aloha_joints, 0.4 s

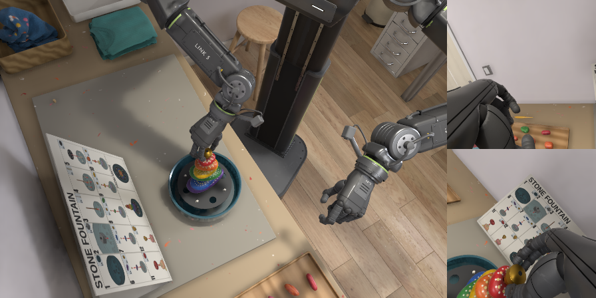R joints 90 11 -116 97 48 -76 115, 525 6 270, 2 1 -100, 97 -26 2, 24, tips 12 20 105, 20 57 106, 5 57 105, -8 35 47, -18 35 42. L joints 44 78 -57 118 29 -36 85, 549 304 379, 40 -34 -85, -91 -25 -33, 20, tips 13 -16 91, 14 -62 91, 5 -37 62, -9 -34 56, -18 -33 50. Torso joints 926. Base. Camera 884 227 1068, -43 -21 -88, -55 83 7
[0.767, 1.361, -0.988, 2.061, 0.499, -0.635, 1.485, 0.25, 0.013, -0.016, 0.091, 0.014, -0.062, 0.091, 0.005, -0.037, 0.062, -0.009, -0.034, 0.056, -0.018, -0.033, 0.050, 1.570, 0.197, -2.020, 1.692, 0.833, -1.325, 2.015, 0.30, 0.012, 0.020, 0.105, 0.020, 0.057, 0.106, 0.005, 0.057, 0.105, -0.008, 0.035, 0.047, -0.018, 0.035, 0.042, 0.926, 0.000, 0.000, 0.000]

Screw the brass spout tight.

[0.772, 1.362, -0.987, 2.066, 0.507, -0.641, 1.480, 0.25, 0.014, -0.016, 0.091, 0.014, -0.061, 0.091, 0.005, -0.037, 0.062, -0.009, -0.034, 0.056, -0.018, -0.033, 0.050, 1.656, 0.338, -2.123, 1.778, 0.751, -0.857, 1.569, 0.47, 0.012, 0.014, 0.105, 0.020, 0.064, 0.106, 0.005, 0.063, 0.105, -0.008, 0.034, 0.051, -0.018, 0.034, 0.046, 0.924, 0.000, 0.000, 0.000]
